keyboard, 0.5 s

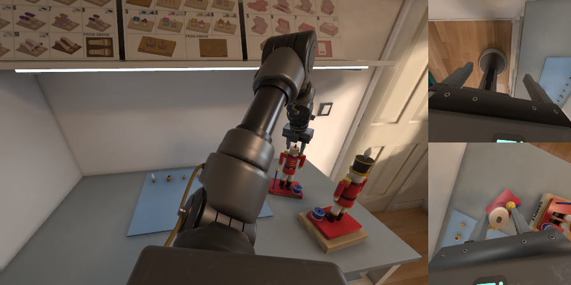R 378 381 659, 21 95 23, 72 0 -69, 49. L -403 132 -33, 0 100 0, 9 0 100, 110. Base. Head -85 28. Camera 636, 0 47 88, 100 0 0

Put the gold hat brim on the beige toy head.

R> r30
